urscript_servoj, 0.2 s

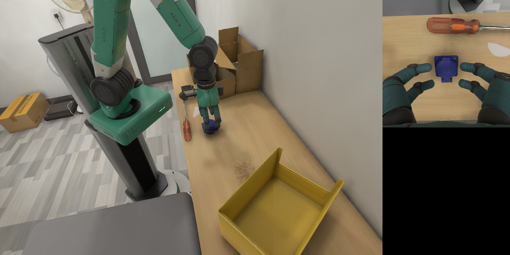R joints -22 20 131 0 30 -113, 382 127 54, 0 0 -100, -70 71 0, 48, tips 18 -32 131, 18 32 131, -18 31 131, -18 -31 131. Torso joints 653. Camera 703 -319 525, -51 55 -67, 80 59 -13
servoj([-0.3767, 0.3404, 2.2785, -0.0029, 0.5272, -1.9740])
rq_move(158)
set_thumb([0.018, -0.032, 0.131])
set_index([0.018, 0.032, 0.131])
set_middle([-0.018, 0.031, 0.131])
set_ring([-0.018, -0.031, 0.131])
set_torso([0.653])

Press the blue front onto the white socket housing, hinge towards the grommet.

servoj([-0.3767, 0.3947, 2.3018, -0.0036, 0.4495, -1.9732])
set_middle([-0.018, 0.032, 0.131])
set_ring([-0.018, -0.032, 0.131])
